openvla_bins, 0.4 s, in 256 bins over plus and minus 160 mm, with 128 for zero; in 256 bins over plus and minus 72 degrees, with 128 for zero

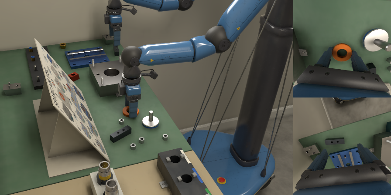R -149 -278 1702, -4 82 58, 27 56 -78, 94. L -59 43 1379, -4 82 58, 25 57 -78, 61. Base. Camera 1711, 4 -82 -58

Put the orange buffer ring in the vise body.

128 128 128 128 128 128 255 124 105 125 128 128 128 136 128 128 128
